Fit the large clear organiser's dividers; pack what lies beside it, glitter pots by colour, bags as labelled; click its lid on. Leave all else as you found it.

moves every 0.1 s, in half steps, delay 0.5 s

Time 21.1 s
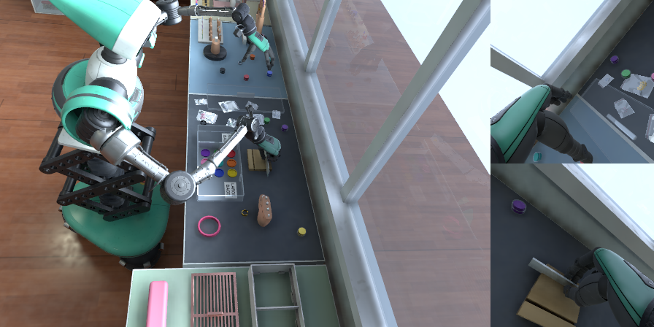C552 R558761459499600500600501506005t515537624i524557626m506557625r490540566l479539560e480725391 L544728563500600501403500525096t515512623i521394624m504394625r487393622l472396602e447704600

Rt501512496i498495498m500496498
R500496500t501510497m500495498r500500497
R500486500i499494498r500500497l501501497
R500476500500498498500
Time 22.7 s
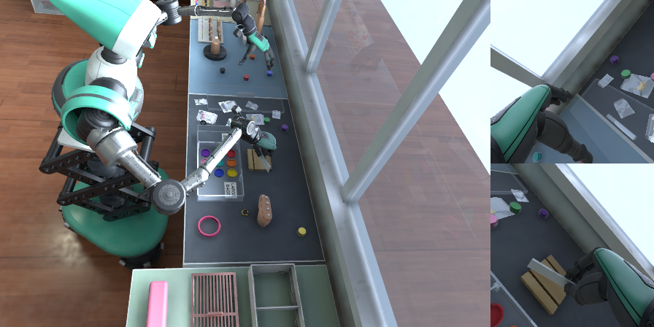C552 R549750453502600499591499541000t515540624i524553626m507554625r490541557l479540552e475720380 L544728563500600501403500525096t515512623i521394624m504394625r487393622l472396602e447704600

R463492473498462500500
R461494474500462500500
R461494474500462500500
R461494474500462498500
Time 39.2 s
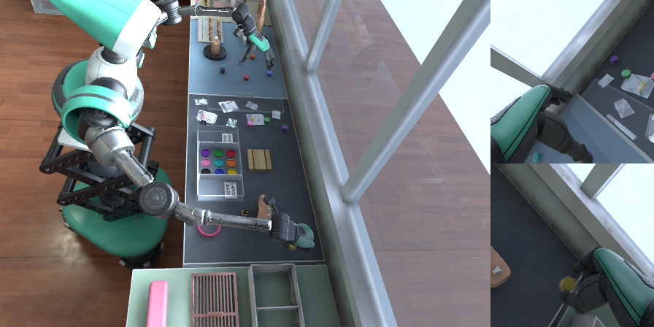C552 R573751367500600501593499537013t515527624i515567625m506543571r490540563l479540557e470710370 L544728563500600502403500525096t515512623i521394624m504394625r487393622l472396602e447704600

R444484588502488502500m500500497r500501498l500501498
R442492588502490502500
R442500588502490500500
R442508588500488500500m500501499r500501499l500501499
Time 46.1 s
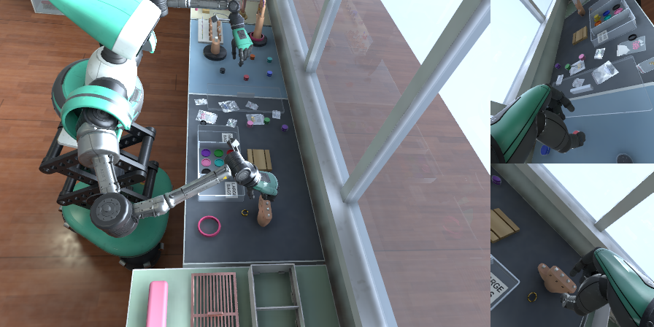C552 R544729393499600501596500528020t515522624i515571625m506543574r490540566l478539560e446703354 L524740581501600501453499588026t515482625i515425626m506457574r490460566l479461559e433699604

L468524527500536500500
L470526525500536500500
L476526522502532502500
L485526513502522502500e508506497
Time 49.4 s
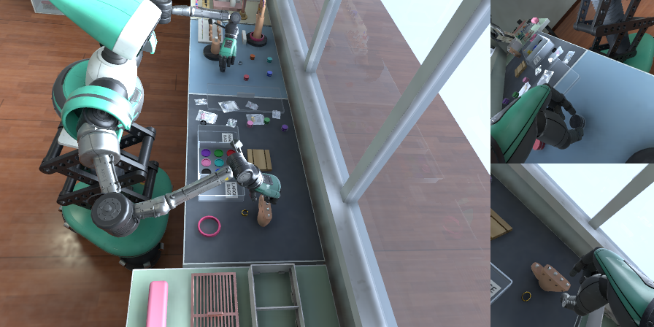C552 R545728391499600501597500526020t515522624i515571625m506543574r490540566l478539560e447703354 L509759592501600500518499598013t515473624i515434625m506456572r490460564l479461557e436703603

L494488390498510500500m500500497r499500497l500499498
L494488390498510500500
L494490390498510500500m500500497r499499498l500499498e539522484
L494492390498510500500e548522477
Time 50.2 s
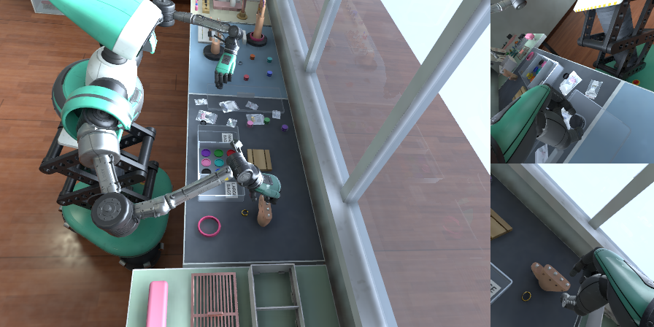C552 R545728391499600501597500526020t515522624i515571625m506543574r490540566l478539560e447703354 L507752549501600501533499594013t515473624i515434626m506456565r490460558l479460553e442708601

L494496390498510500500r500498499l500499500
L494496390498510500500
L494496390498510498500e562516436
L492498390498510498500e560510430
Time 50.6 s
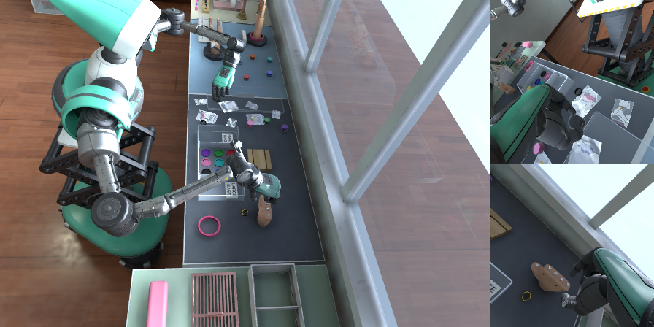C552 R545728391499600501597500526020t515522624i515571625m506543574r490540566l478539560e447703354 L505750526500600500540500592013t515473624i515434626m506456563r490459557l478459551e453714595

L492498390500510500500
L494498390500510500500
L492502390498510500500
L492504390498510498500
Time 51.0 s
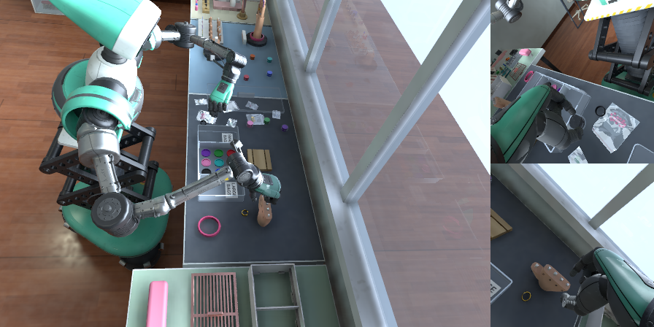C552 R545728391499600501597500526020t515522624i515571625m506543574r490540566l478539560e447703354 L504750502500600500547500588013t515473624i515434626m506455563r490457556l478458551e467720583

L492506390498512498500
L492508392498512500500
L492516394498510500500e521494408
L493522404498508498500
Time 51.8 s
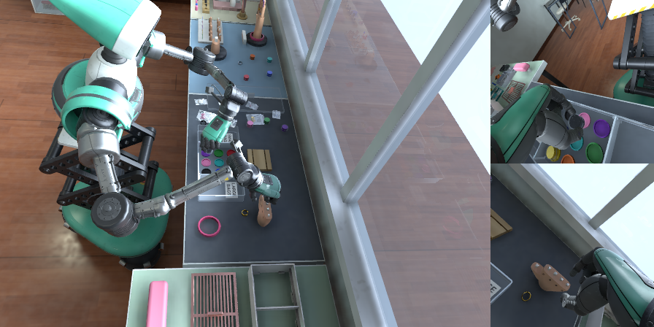C552 R545728391499600501597500526020t515522624i515571625m506543574r490540566l478539560e447703354 L501751455500600501561500579013t515473624i515434626m506455563r490457556l478458551e486724545

hold
L500500502
hold
hold
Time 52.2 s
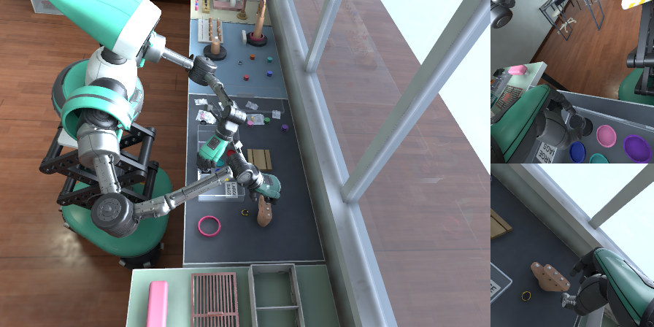C552 R545728391499600501597500526020t515522624i515571625m506543574r490540566l478539560e447703354 L500757440501600501565499576013t515473624i515434626m506455563r490457556l478458551e488724531

L500500502
hold
hold
L502500502
L504504504500498498500
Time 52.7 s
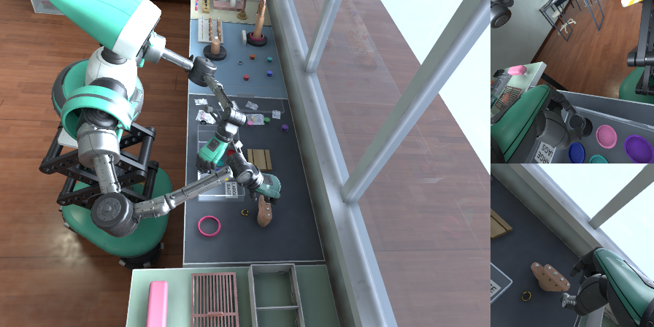C552 R545728391499600501597500526020t515522624i515571625m506543574r490540566l478539560e447703354 L500758440500600500565500576013t515473624i515434626m506455563r490457556l478458551e488724532

L504506504
L502510502
L502512502
L500512500
L500512500
L500510500
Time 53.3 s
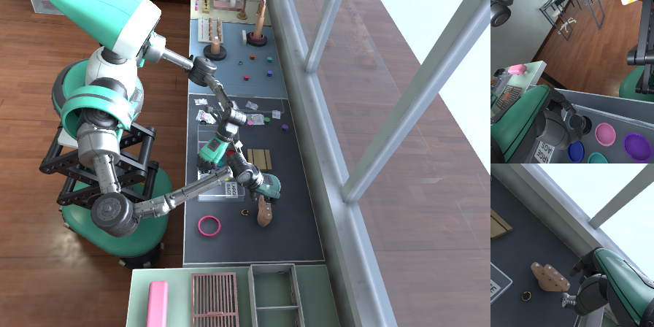C552 R545728391499600501597500526020t515522624i515571625m506543574r490540566l478539560e447703354 L501759441501600500564499576013t515473624i515434626m506455563r490457556l478458551e488724532

L500508500
hold
hold
hold
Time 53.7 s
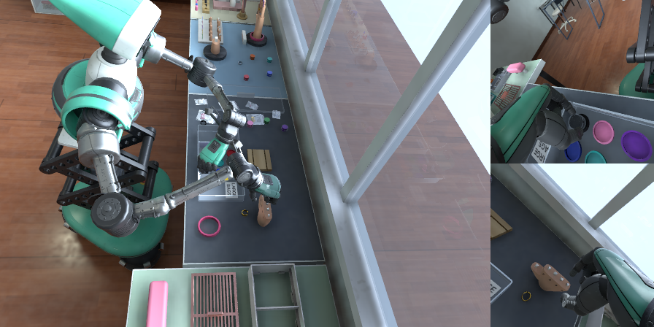C552 R545728391499600501597500526020t515522624i515571625m506543574r490540566l478539560e447703354 L501761441501600500564499576013t515473624i515434626m506455563r490457556l478458551e487725533

Lt501494499i501506499
L500498500t499500500i500501500
Lt500501500i500499500
Lt500502500i500498500
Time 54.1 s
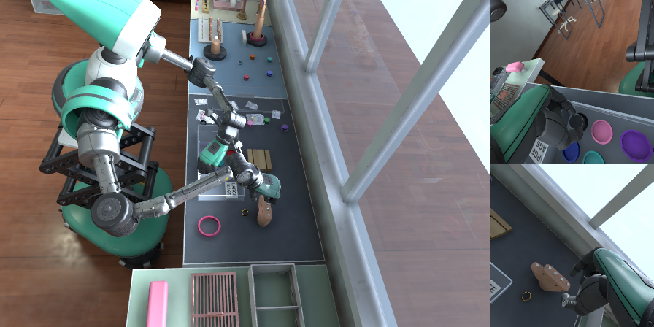C552 R545728391499600501597500526020t515522624i515571625m506543574r490540566l478539560e447703354 L501763441501600500564499576013t515473625i515434626m506455563r490457556l478458551e487726532

Lt500502500i500498500
Lt500503500i500497500
Lt500503500i500495500m500501504r500502503l501502502
Lm500502507r500501503l500501503
Li500496499m500502508r500502507l501502506
Li499497499m500500506r500500504l500501504
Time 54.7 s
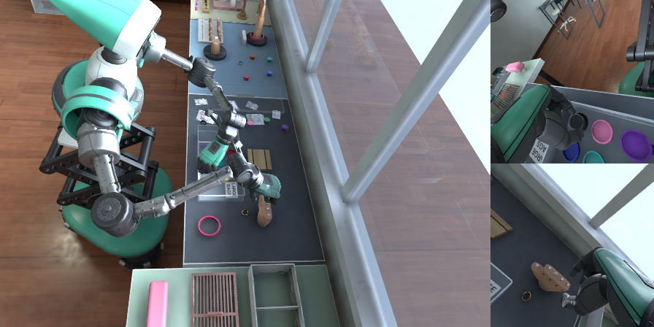C552 R545728391499600501597500526020t515522624i515571625m506543574r490540566l478539560e447703354 L501762441501600500564499576017t515475625i515432626m506455563r490457556l478458551e487726532

L498498500m500499505r500501503
L498494500r500500502l500500502
L498478504r500500502
L503466516500494500500i500500501r500500502
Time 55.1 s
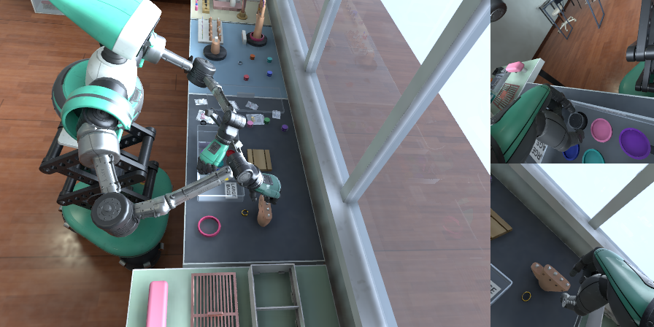C552 R545728391499600501597500526020t515522624i515571625m506543574r490540566l478539560e447703354 L501762441501600500564499577020t515478625i515428626m506457569r490458560l478459554e487726533

L513468549500484500500i500502501r500500502l501500501
L519478579500476500500
L523484598500470500500r500501501l501500501e483496600
L526486604500468500500r500501501l500501501
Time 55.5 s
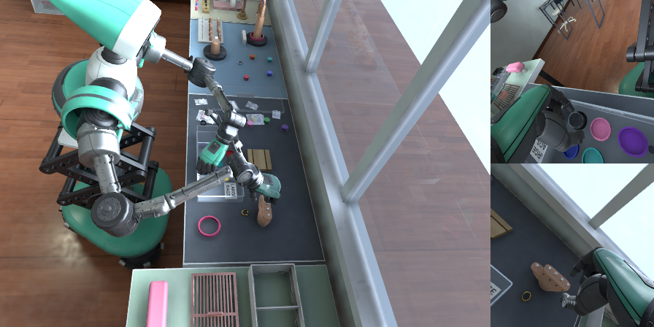C552 R545728391499600501597500526020t515522624i515571625m506543574r490540566l478539560e447703354 L501762441501600500564499576022t515478625i515426625m506457573r490459563l478460557e487726533

L526486604500468502500
L526488602502470502500
L526490604502470500500
L526492604502468500500
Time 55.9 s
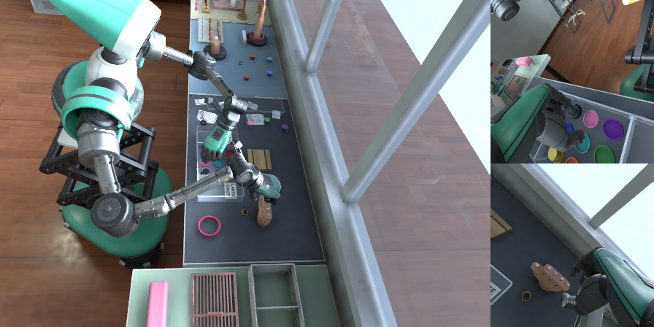C552 R545728391499600501597500526020t515522624i515571625m506543574r490540566l478539560e447703354 L504756453502600500554499584021t515478625i515427626m506456574r490459565l479460559e486725543

L526492604500468500500e447480579
L526490604500468500500e447474573
L526490604500468502500
L526494604500470502500
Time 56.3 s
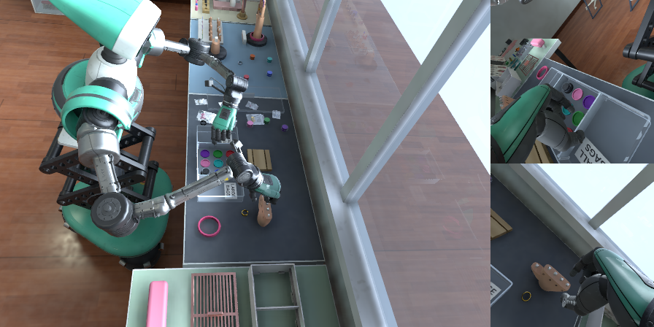C552 R545728391499600501597500526020t515522624i515571625m506543574r490540566l478539560e447703354 L509753475502600500533499594021t515478625i515428626m506456574r490460566l478461560e480724564

L526494604502470500500
L526494604502468500500
L526494604500468500500
L526494604500468500500
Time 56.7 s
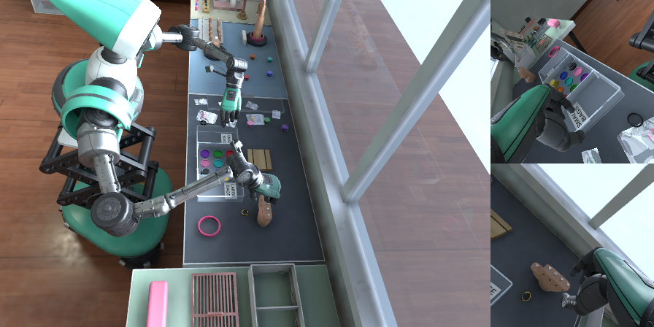C552 R545728391499600501597500526020t515522624i515571625m506543574r490540566l478539560e447703354 L515751497502600500509500600021t515478625i515428626m506456574r490460566l478461560e468720581

L526494604502468500500
L526496604502468500500e456464526
L526496604500470500500
L526496606500468500500
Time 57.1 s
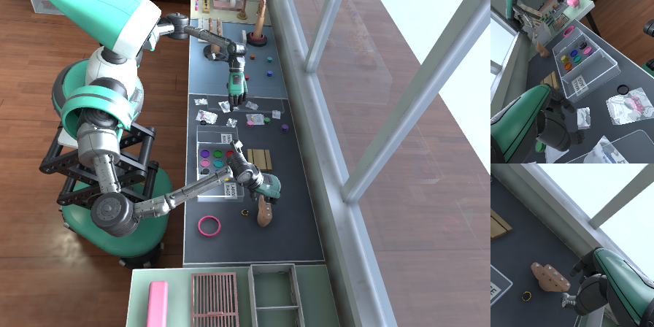C552 R545728391499600501597500526020t515522624i515571625m506543574r490540566l478539560e447703354 L521749522502600500483500598021t515478625i515428626m506456574r490460566l478461560e453714595

L526500604500468500500
L526500604500468500500
L526500604502468500500
L526504602502468500500
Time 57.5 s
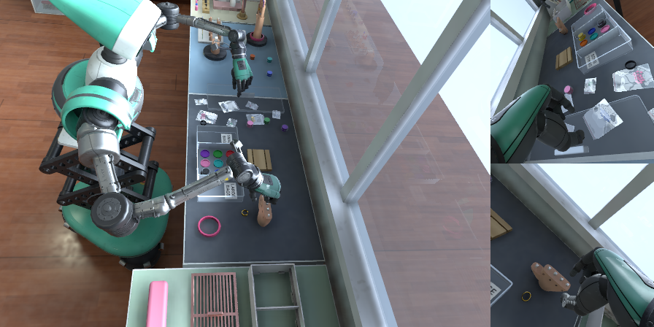C552 R545728391499600501597500526020t515522624i515571625m506543574r490540566l478539560e447703354 L526748542501600501462500593021t515478625i515428626m506456574r490460566l478461560e445709600

L528508600500470498500
L525512590500472498500
L516520563502480500500
L507522535502488500500
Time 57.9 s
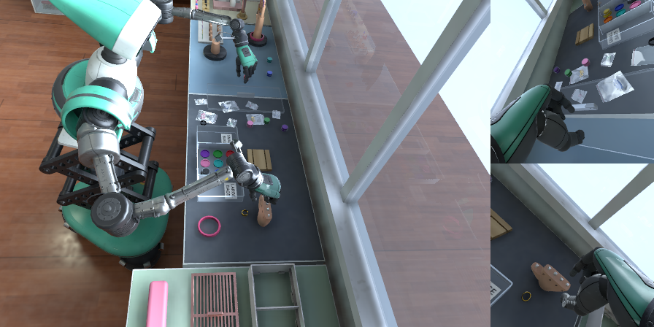C552 R545728391499600501597500526020t515522624i515571625m506543574r490540566l478539560e447703354 L532748565501600500442501581021t515478625i515428626m506456574r490460566l478461560e439704602

L503514514
hold
L500500498
hold
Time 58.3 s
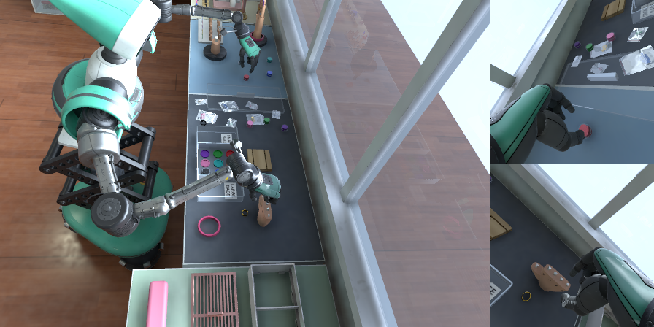C552 R545728391499600501597500526020t515522624i515571625m506543574r490540566l478539560e447703354 L537750585502600500426501567021t515478625i515428626m506456574r490460566l478461560e437704603

hold
hold
hold
hold
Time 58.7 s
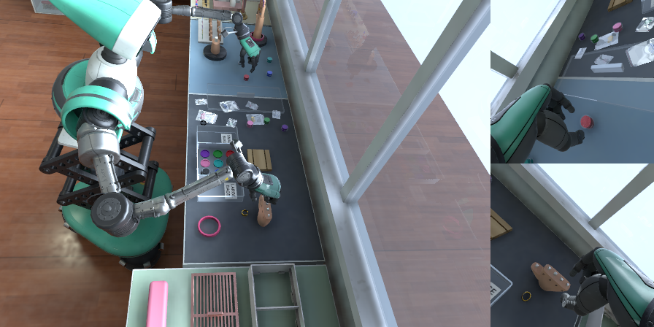C552 R545728391499600501597500526020t515522624i515571625m506543574r490540566l478539560e447703354 L538753587502600501424501564021t515478625i515428626m506456574r490460566l478461560e438704603

L500498498t500503500i500498500
Li500497500
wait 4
L500506498
L501522494
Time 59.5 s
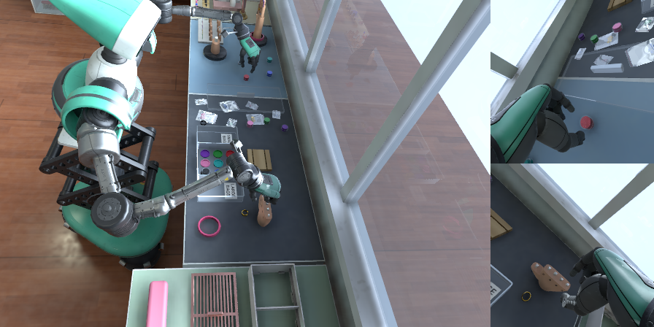C552 R545728391499600501597500526020t515522624i515571625m506543574r490540566l478539560e447703354 L538753587502600501424501564025t515481625i515425626m506456574r490460566l478461560e437704603

L503538492
L503544494500500502500
L502538498
L500520500
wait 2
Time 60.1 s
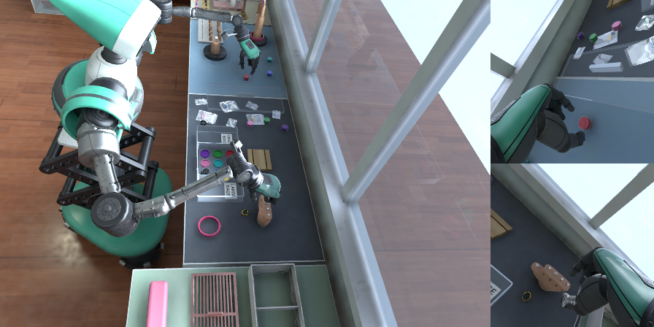C552 R545728391499600501597500526020t515522624i515571625m506543574r490540566l478539560e447703354 L538757586502600501424501565025t515481625i515425626m506456574r490460566l478461560e438705602

L500500500t500494500i500506500
L500502500t500493500i500507500
Li500507500
Lt500494500i500507500
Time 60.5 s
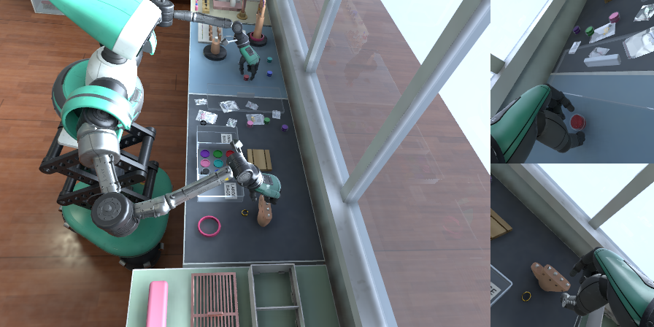C552 R545728391499600501597500526020t515522624i515571625m506543574r490540566l478539560e447703354 L539762586501600501424500565025t515481625i515425626m506456574r490460566l478461560e439707602

Lt500495500i500507500
Lt500499499i500503499
L500496500t500495498i501507498r500500499
L500482496t501490497i502511497m500500497r500500497l501499498
L499466488t501486497i502512497
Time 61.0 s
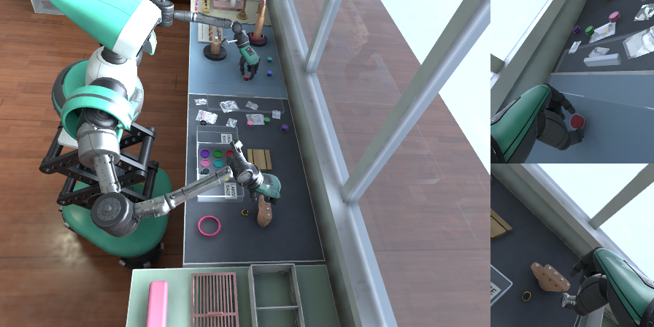C552 R545728391499600501597500526020t515522624i515571625m506543574r490540566l478539560e447703354 L539762586501600501424500565017t515475625i515431626m506456574r490460566l478461560e439707602

L494460458t501487497m500500497r500500497l501499497
L491462429500498500500m500500497r500500497
L489466409m500500497r500500497l500500498
L489470401500498498500m500500497r500500497l500500498e498486502
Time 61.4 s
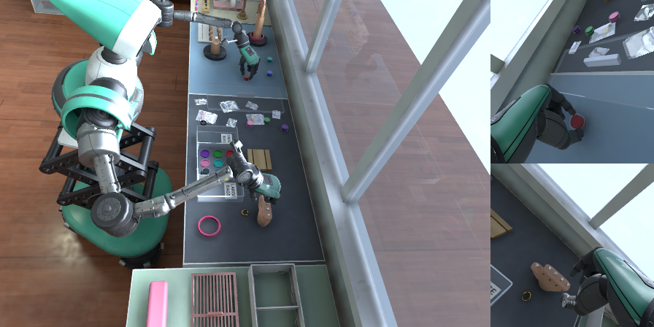C552 R545728391499600501597500526020t515522624i515571625m506543574r490540566l478539560e447703354 L539762586501600501424500565015t515475625i515434626m507456574r490460566l478461560e439707602

L488474397e506494499
L486476397498498500500m500500497r500499497l500499498
L486482397
L488482397498498500500m500500497r500499497l500499498
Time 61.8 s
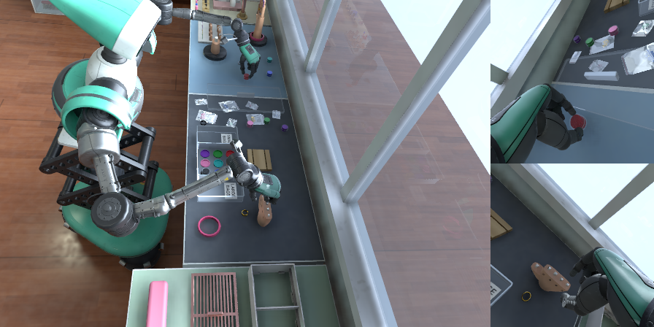C552 R545728391499600501597500526020t515522624i515571625m506543574r490540566l478539560e447703354 L538755577501600501423500564013t515474624i515434626m507456570r490460562l479460557e438705603

L486484397
L486484397500498500500m500499498r499499498l500499498
L486486397500498500500
L486490395500498500500
